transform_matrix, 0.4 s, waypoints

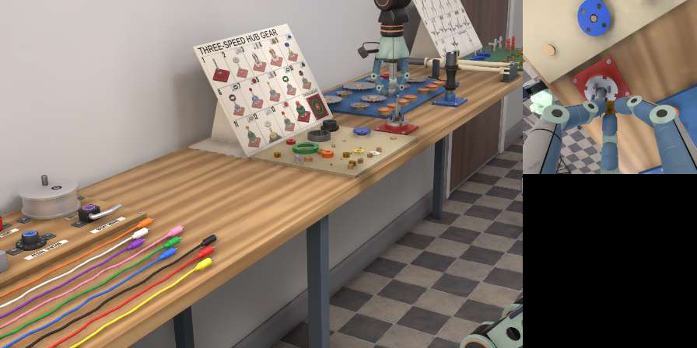R 491 -76 104, 0 0 -100, 64 -77 0, 10, tips 0 -13 146, 13 7 146, -10 5 145. Base. Camera -612 1503 551, 67 -66 -33, -71 -70 -4
matrix: 0.766 0.643 -0.004 0.491 0.643 -0.766 0.001 -0.076 -0.002 -0.003 -1.000 0.104; gripper: 0.010; thumb: 0.000 -0.013 0.146; index: 0.013 0.007 0.146; middle: -0.010 0.005 0.145
base: 0.000 0.000 0.000

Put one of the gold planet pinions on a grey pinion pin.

matrix: 0.761 0.649 0.004 0.491 0.649 -0.761 -0.003 -0.076 0.001 0.004 -1.000 0.082; gripper: 0.000; thumb: 0.000 -0.006 0.143; index: 0.003 0.002 0.141; middle: -0.001 0.000 0.141
